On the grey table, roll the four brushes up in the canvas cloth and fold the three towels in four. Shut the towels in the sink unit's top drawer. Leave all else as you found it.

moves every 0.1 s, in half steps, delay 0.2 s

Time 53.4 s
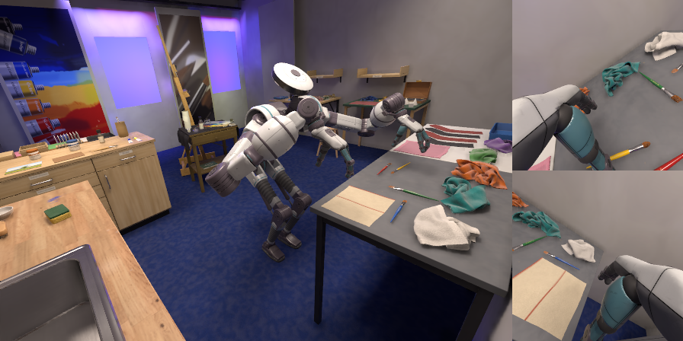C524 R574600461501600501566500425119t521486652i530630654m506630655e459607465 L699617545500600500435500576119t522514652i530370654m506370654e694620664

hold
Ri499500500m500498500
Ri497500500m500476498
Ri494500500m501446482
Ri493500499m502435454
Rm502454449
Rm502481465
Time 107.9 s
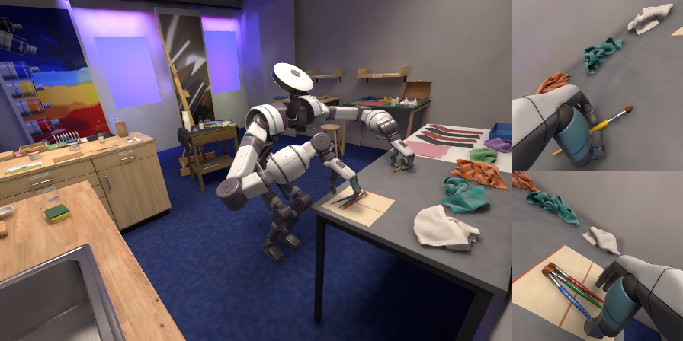C524 R590640472500600500566500424072t522512653i530604655m506604654e466628470 L698652550500600500443500582003t525460634i527426635m509446593e693598688

R502514498 Lt500496500i501505500
R502514500 Lt500500499i499500500
R500514500e494500504 Lt500498498i500501499m500500498
R500514500e492500503 Lt500497498i500502499m500501496
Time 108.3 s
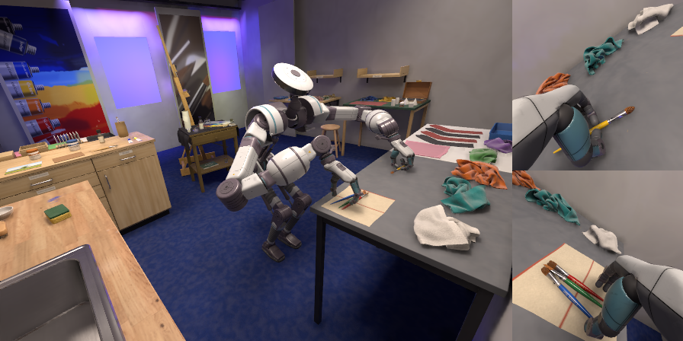C524 R590643472500600500566500425072t522512653i530604655m506604654e466629471 L698652550500600500443500582000t524457634i528430635m509446593e693598688

R500512498e494498502 Li500503499
R500510500 Lm500500496
R500508500 Lm500500496
Lm500500496
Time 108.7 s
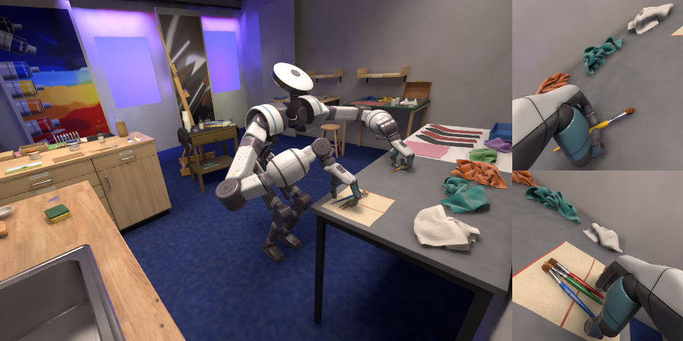C524 R590646472500600500566500424072t522512653i530604655m506604654e465629472 L698652550500600500443500582000t524456633i527430635m509447589e693598688

Lt501497499m500500496
Lm500500496
hold
Lm500499498
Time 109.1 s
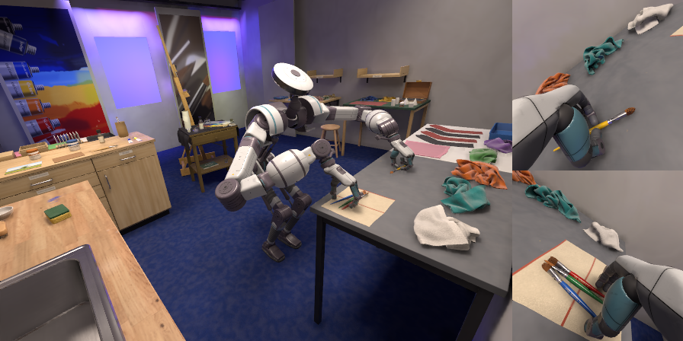C524 R590647472500600500566500424072t522512653i530604655m506604654e465630472 L698652550500600500443500582000t524456633i527430635m509446585e693598688

hold
R502502498 L500500502
L500498502
R504500496 L500494500
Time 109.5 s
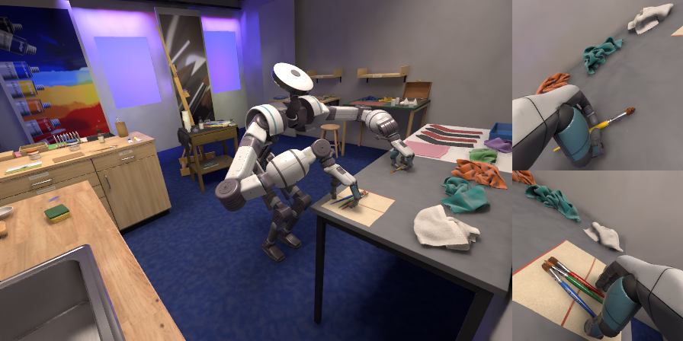C524 R590647472500600500566500424072t522512653i530604655m506604654e465630472 L698652550500600500443500582000t524456633i527430635m509445581e693598688

R507500492 L500490498
R509500489 L500486500
R511500489 L500482500
R511498489 L500480500
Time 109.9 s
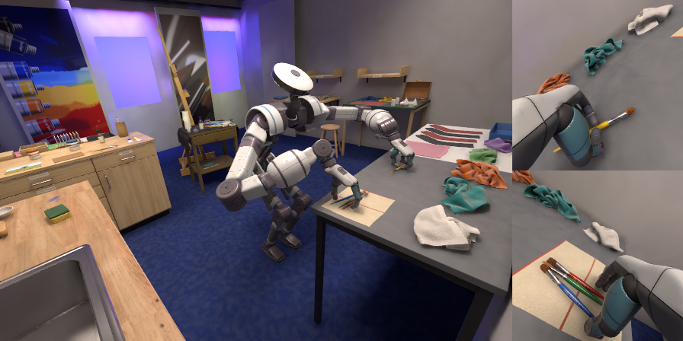C524 R591647471500600500566500424072t522512653i530604655m506604654e465630472 L698651550500600500443500582000t525456633i527430635m509445581e693598688

R511500487 L500482500t500497499i501504498m500499499
R511500487 L500482500e502488500
R511500489 L500482500
R511500489 L500482500
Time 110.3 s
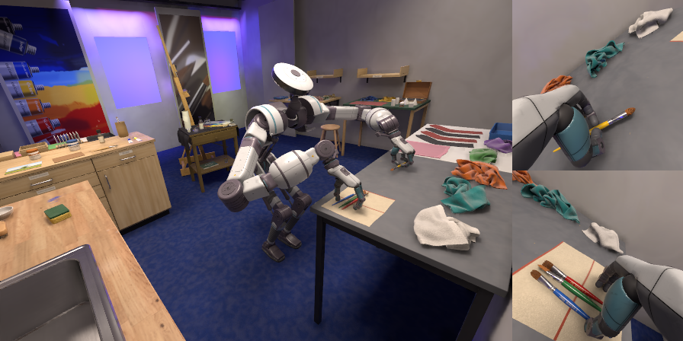C524 R594647468500600500566500425072t522512653i530604655m506604654e468631471 L698647551500600500443500582000t525456633i527431635m509445581e693596688

R509500487 L500482500
R509500489 L500484500
R509500491 L500486500
R507500492 L500490500
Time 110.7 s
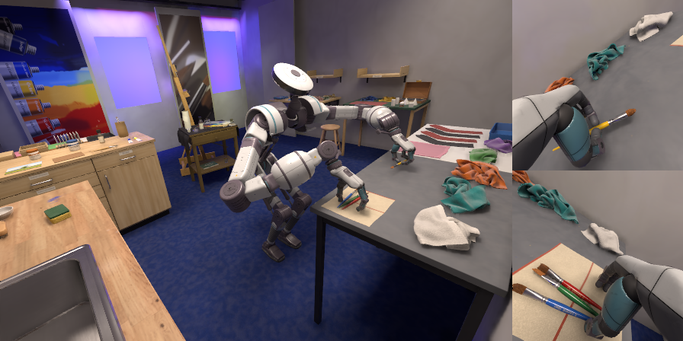C524 R596647465500600500566500424072t522512653i530604655m506604654e469631471 L698643551500600500443500582000t524456633i528431635m509444580e693595688

R504500494 L500492500
hold
hold
hold
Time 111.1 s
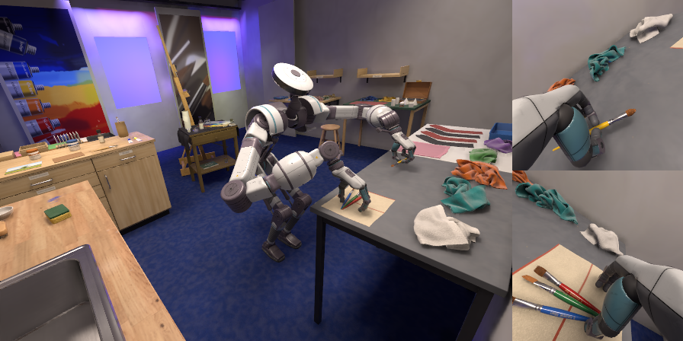C524 R597647464500600500566500425072t522512653i530604655m506604654e471631470 L697641551500600500443500582000t525456633i528431635m509444580e693595688

R500500504
R499500510500502500500
R501500520
R504500528
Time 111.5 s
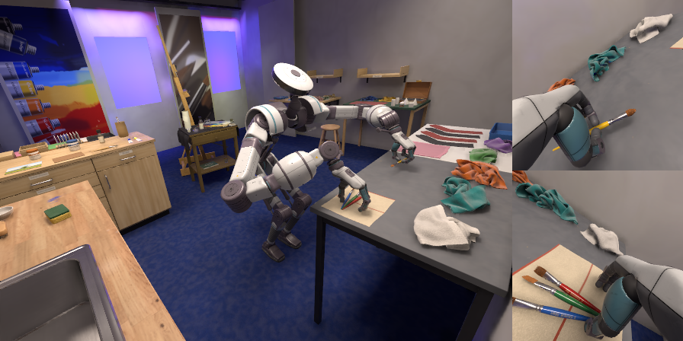C524 R597647465500600500565500424072t522512653i530604655m506604654e471631470 L697641551500600500443500582000t525456633i528431635m509444580e693595688

R510500535
R515500537
R519500536
R523498536e534508496
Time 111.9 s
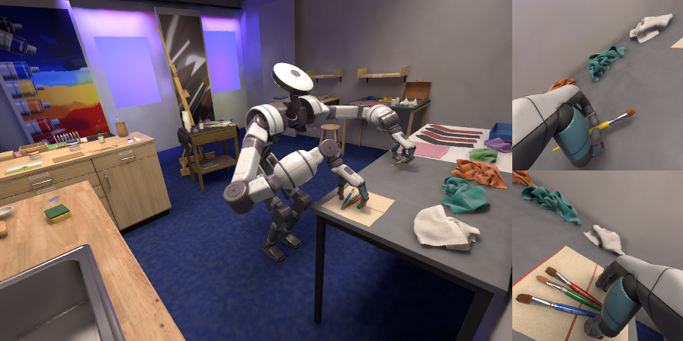C524 R599647472500600500565500424072t522512653i530604655m506604654e475634471 L697641551500600500443500582000t525456633i528431635m509444580e693595688

R525498536
R526500532
R526502524
R525502516
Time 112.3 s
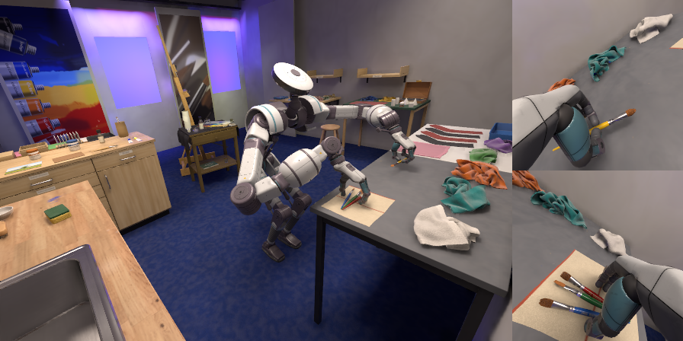C524 R603646478500600500565500424072t522512653i530604655m506604654e481635470 L697641551500600500443500582000t525456633i528431635m509444580e693594687

R518502505
R512500499
R506500496
hold
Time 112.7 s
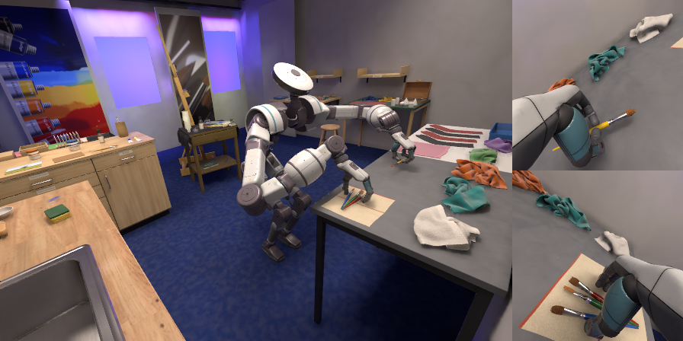C524 R608647481500600500565500424072t522512653i530604655m506604654e488637470 L698642551500600500443500582000t524456633i528431635m509444580e693594687

hold
hold
R500500498
R502500496
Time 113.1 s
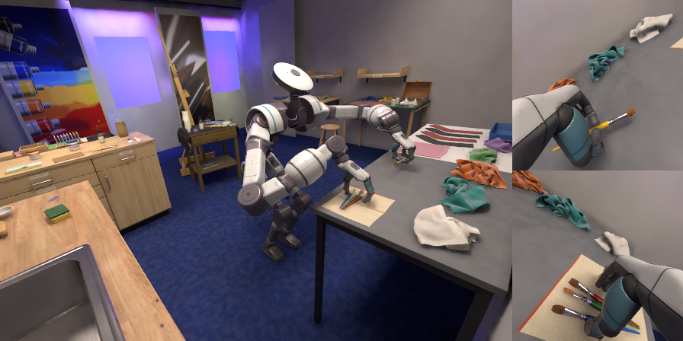C524 R608647480500600500565500424072t522512653i530604655m506604654e488638470 L697641551500600500443500582000t525456633i528431635m509444580e693594688

R505500492
R507500490
R509500491
R509500493
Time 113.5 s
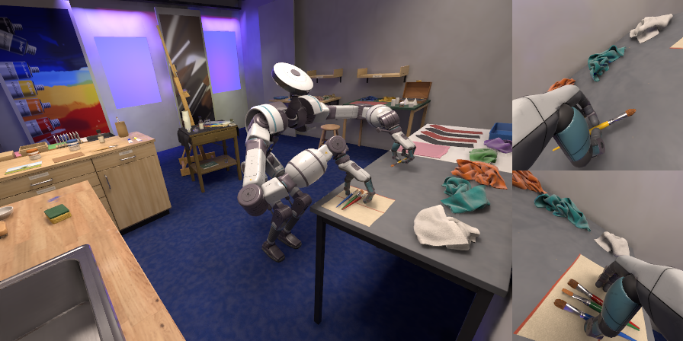C524 R609647479500600500565500424072t522512653i530604655m506604654e489637470 L697641551500600500443500582000t525456633i528431635m509444580e693594688

R506500494
R504500496
hold
R500500498
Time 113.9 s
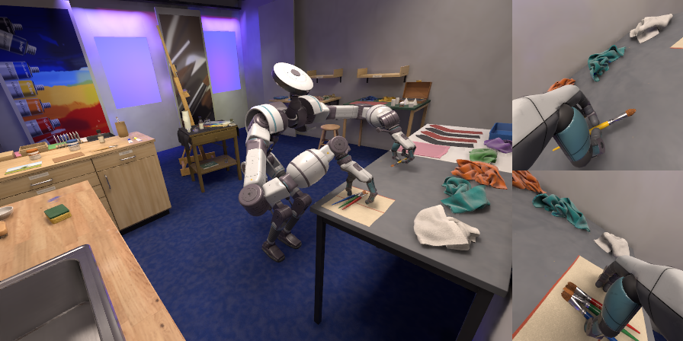C524 R610647478500600500565500424072t522512653i530604655m506604654e490637470 L698642551500600500443500582000t524456633i528431635m509444580e693594688

hold
hold
hold
R498500498
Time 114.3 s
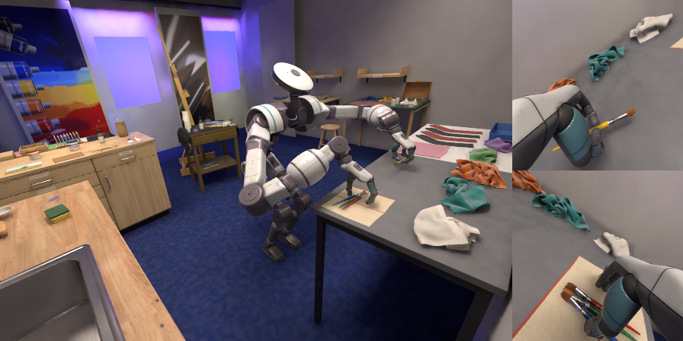C524 R610647478500600500565500424072t522512653i530604655m506604654e490637470 L697641551500600500443500582000t525456633i528431635m509444580e693594688

R494500496
R492500493
R491500491
R491500489
R491500489
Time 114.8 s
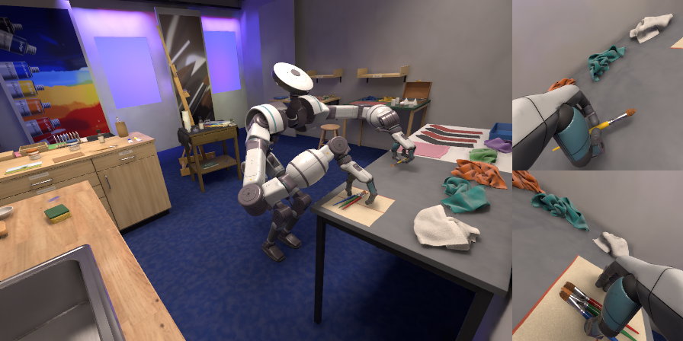C524 R609647477500600500565500424072t522512653i530604655m506604654e488637470 L697641551500600500443500582000t525456633i528431635m509444580e693594688

R491500491
R491500491
R491500491
R491500491
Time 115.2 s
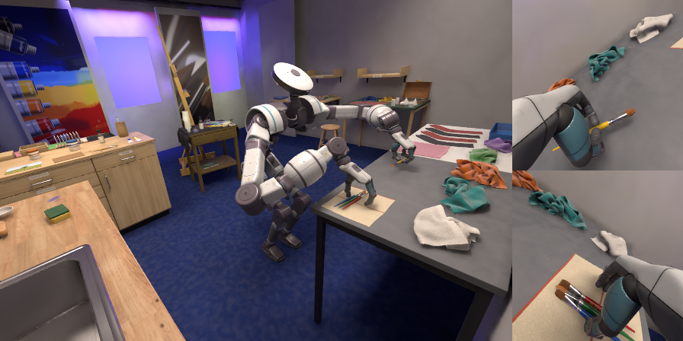C524 R607647475500600500565500424072t522512653i530604655m506604654e486636470 L697641551500600500443500582000t525456633i528431635m509444580e693594688

R493500491
R494500494
hold
R498500498
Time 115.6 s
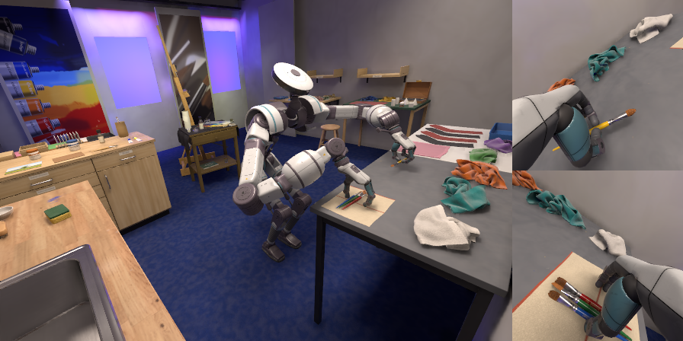C524 R605647473500600500565500424072t522512653i530604655m506604654e483636470 L697641551500600500443500582000t524456633i528431635m509444580e693594688

hold
R500500500
hold
R500498500 L500500498
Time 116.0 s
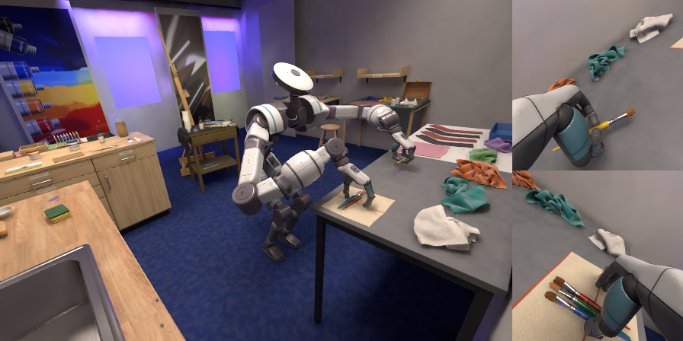C524 R605647472500600500565500424072t522512653i530604655m506604654e482636470 L697641551500600500443500582000t525456633i528431635m509444580e693594688

R498490500 L494498496
R494480498e497486492 L487496491
R486466495e491478489 L477492486500498500500
R476458492500498500500 L469490480500496500500
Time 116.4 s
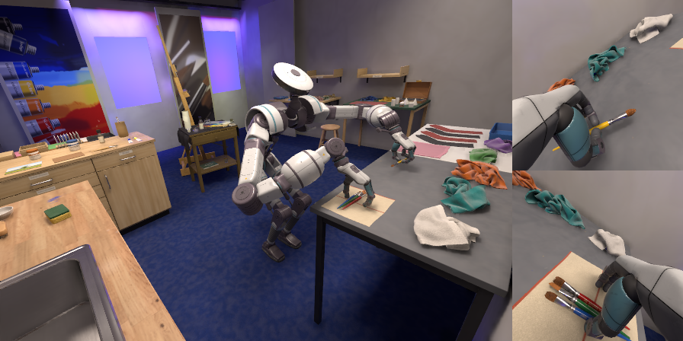C524 R605645472500600500565500424072t522512653i530604655m506604654e482634469 L697641550500600500443500582000t524456633i528431635m509444580e694595686

R461456483500492500500 L462490473500496500500
R446458476500488500500 L454492467
R436466467500488500500 L452492464500496500500
R432474465500488500500 L450494464
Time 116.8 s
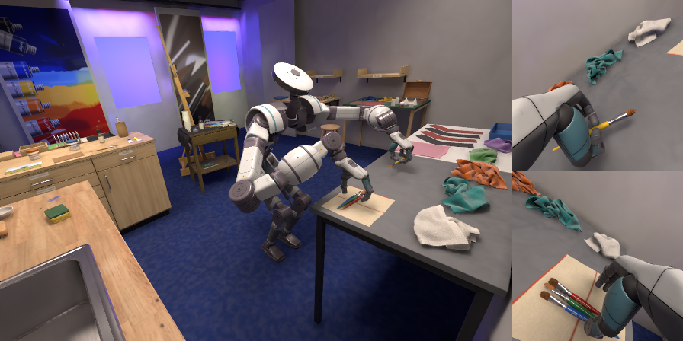C524 R600638471500600500567500426072t522512653i530604655m506604654e478630468 L691640546500600500442500581000t524456633i528431635m509444580e695597682

R433480463500488500500 L450496464502496500500
R433482461500490500500 L452496464e512512439
R431488461502490500500 L453496462500496500500e511510437
R431490459500490500500 L453496462500496498500e510512439
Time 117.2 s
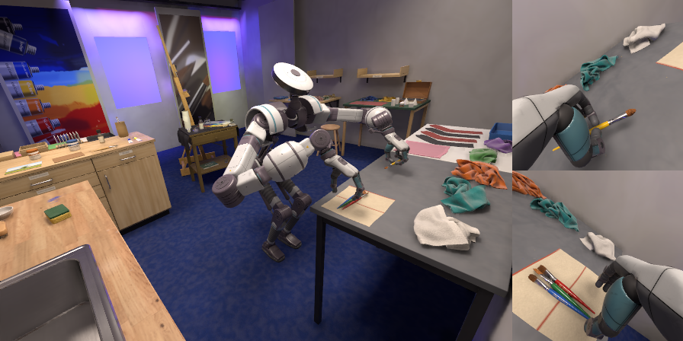C524 R585632463500600499574500433072t522512653i530604655m506604654e456620471 L680638538499600500439500579000t524456633i528431635m509444580e698601667

R433490459500492500500e408434529 L453496462e507514434
R433492459500492500500 L453498462500498500500e505514434
R433492457500492500500 L453498462500496500500e503514432
R435494459500492500500 L452498464500496500500e501514432
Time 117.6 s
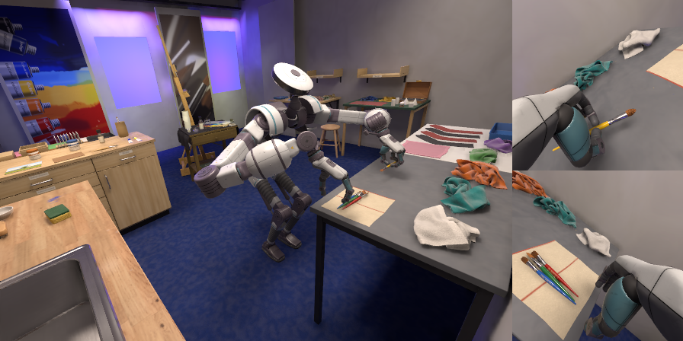C524 R570629454500600500578500437072t522512653i530604655m506604654e437606477 L670637530500600500438500578000t524456633i528431635m509444580e700604654

R441496462500492500500 L458496467e499512438
R450498468502494500500 L466500471500498500500e498508448
R466498475502496500500 L476500478
R477500482500498500500 L485500485500498500500
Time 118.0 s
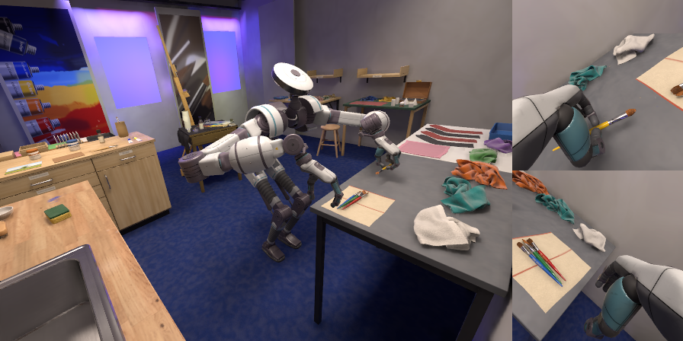C524 R557629446500600500582500442072t522512653i530604655m506604654e424591485 L661637523500600500436500577000t524456633i528431635m509444580e700606641

R489502491
L498500498
hold
hold
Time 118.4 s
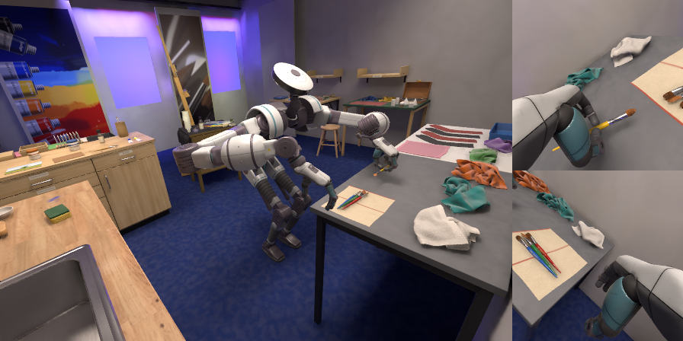C524 R553629443500600500583500443072t522512653i530604655m506604654e421587487 L658637520500600500435500576000t524456633i528431635m509444580e699607638

L494500496
L487500489
L473500480500498500500
R500500500 L464500473
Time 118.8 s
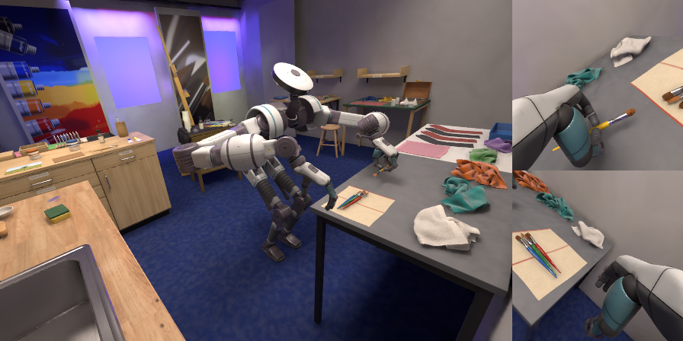C524 R553628443500600500582500443072t522512653i530604655m506604654e421587487 L657637519500600500435500576000t524456633i528431635m509444580e699607636

L456500465500496500500
L451500460e487506427
L445500458500496500500e486502421
L445500458
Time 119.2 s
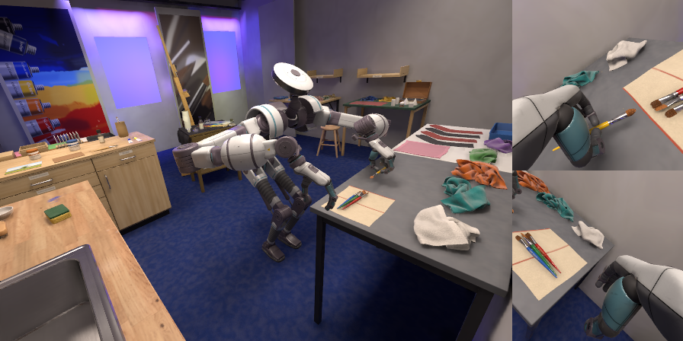C524 R553628443500600500582500443072t522512653i530604655m506604654e421587487 L649637514500600500433500574000t524456633i528431635m509444580e698609627

L445500458500498500500
L447500458500496500500
L445500458
L445500458500496500500e473496426
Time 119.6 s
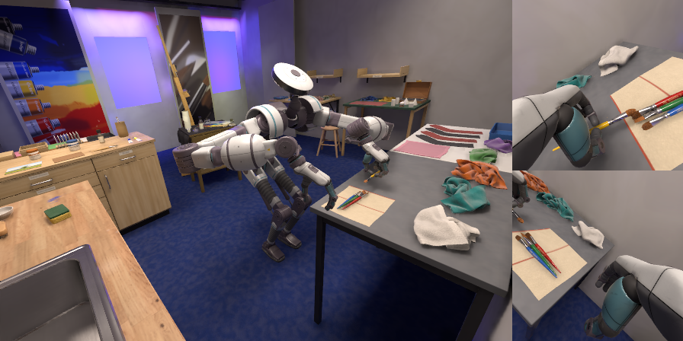C524 R553628443500600500582500443072t522512653i530604655m506604654e421587486 L638637505500600500432500573000t524456633i528431635m509444580e694610611

L445500458e479466428
L445500458500498498500e481456432
L447502458e481450434
L447504458500498500500e478458438
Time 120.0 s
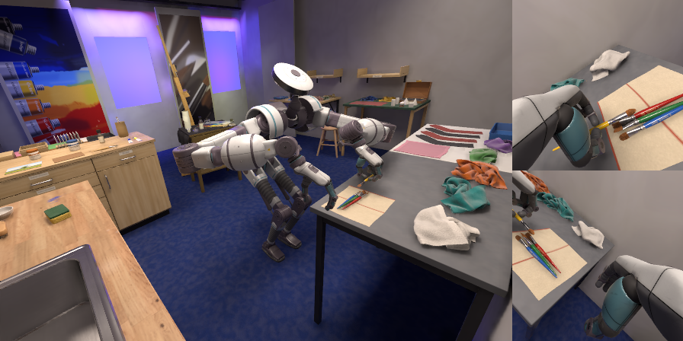C524 R553628443500600500582500443072t522512653i530604655m506604654e421587486 L626637496500600500430500571000t524456633i528431635m509444580e689609596

L447506458e470480440
L447506458e468478442
L447508458e468466442
L449508458e468474446
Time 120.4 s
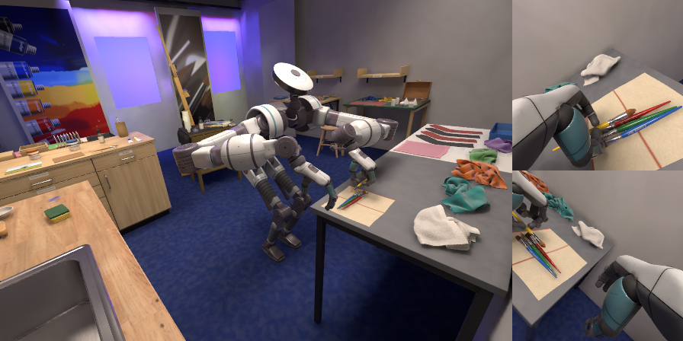C524 R553628443500600500582500443072t522512653i530604655m506604654e421587486 L615638487500600501429500571000t524456633i528431635m509444580e684601582

L453508462e465494451
L460510469500498502500e471504462
L472506478e476506472
L481504487e485504483
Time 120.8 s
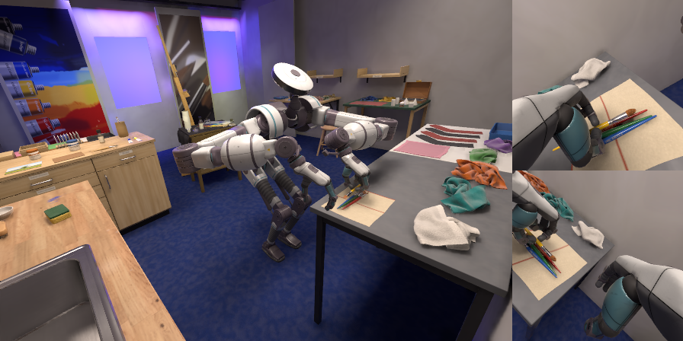C524 R553628443500600500582500443072t522512653i530604655m506604654e421587486 L605640479500600501429500570000t524456633i528431635m509444580e677596570

L492502493498500500500
L498502498
hold
hold
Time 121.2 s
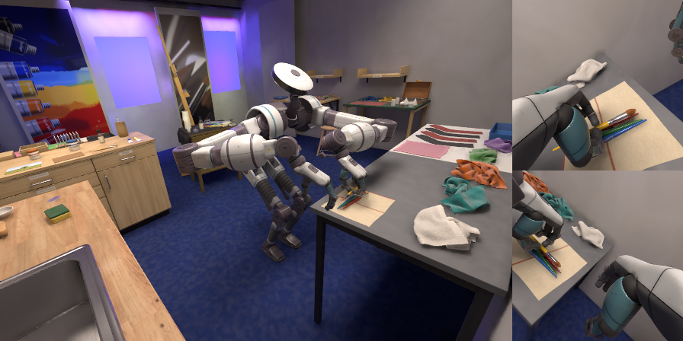C524 R553628443500600500582500443072t522512653i530604655m506604654e421587487 L601641476500600500428500570000t524456633i528431635m509444580e673597566

L500504500
L498508500
L498516500500502500500
L498520498
L500524498
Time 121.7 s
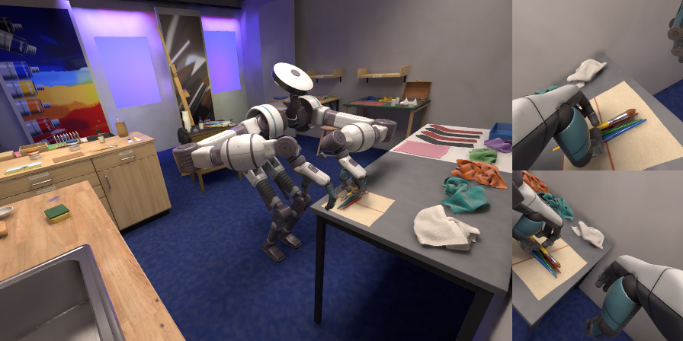C524 R553628443500600500582500443072t522512653i530604655m506604654e421587487 L601642476500600500429500570000t524456633i528431635m509444580e673598566

L500522498
L500518500500502500500
L498512500
hold
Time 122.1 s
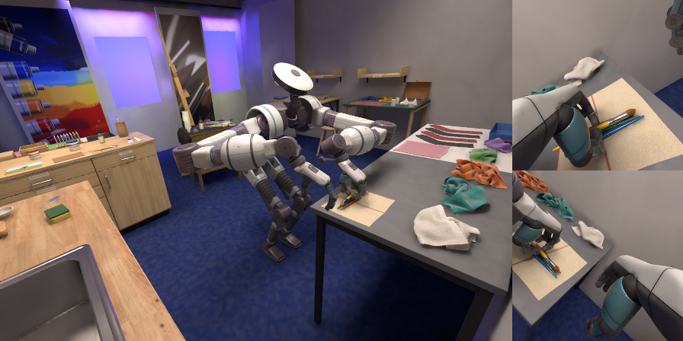C524 R553628443500600500582500443072t522512653i530604655m506604654e421587487 L601647476500600500429500571000t524456633i528431635m509444580e673601567

hold
hold
Lt500499500i500502499
Lt500499500i500501500
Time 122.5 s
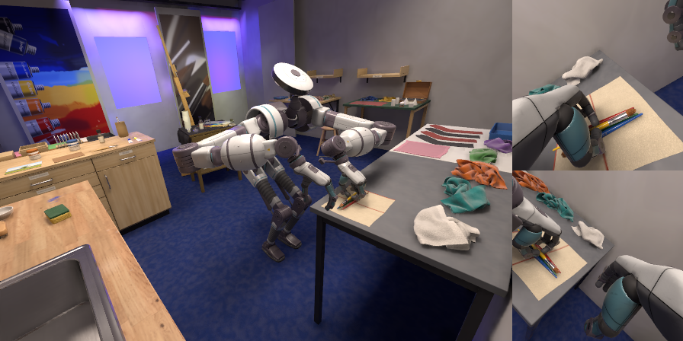C524 R553628443500600500582500443072t522512653i530604655m506604654e421587487 L601648476500600500430500571000t524456633i528431635m509444580e673601567

Lt500501500i500499500
hold
Lt500502500i500498500
Lt500502500i500498500
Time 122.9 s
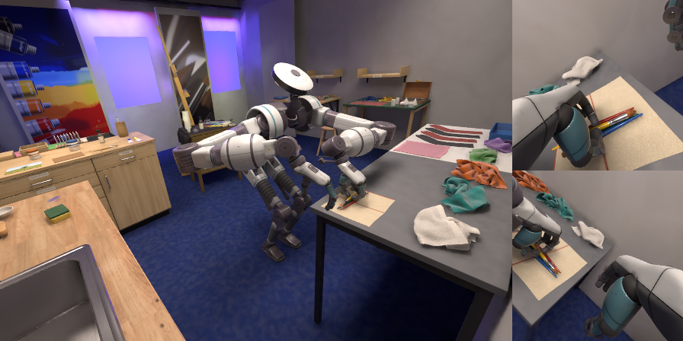C524 R553628443500600500582500443072t522512653i530604655m506604654e421587487 L601648476500600500430500571000t524456633i527430635m509444580e673601567

Lt500505500i499493500m500501505
Lt500507500i499492500m500500507
Lt500505500m500500508
Lt500502500i499497500m500500507
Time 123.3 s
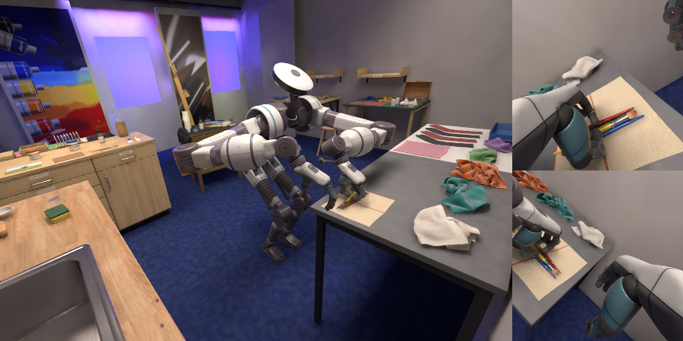C524 R553628443500600500582500443072t522512653i530604655m506604654e421587487 L601648476500600500430500571007t524461633i527423635m509445585e673601567

Lm500501505
hold
hold
Lm500500501
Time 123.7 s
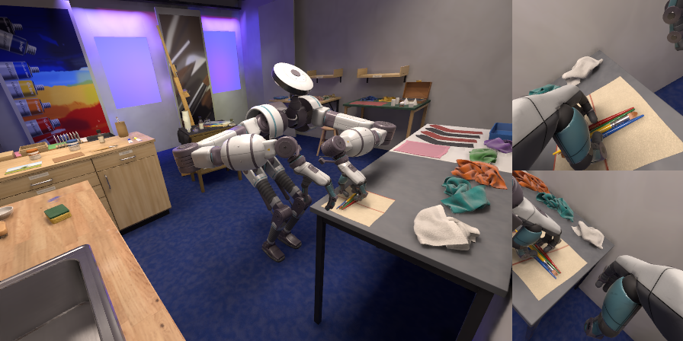C524 R553628443500600500582500443072t522512653i530604655m506604654e421587487 L601648476500600500430500571010t524464633i526420635m509446592e673601567

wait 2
L500492500
L500484500
L500470500e500482496
L500462500e502474496
L502456504500508500500e510470505
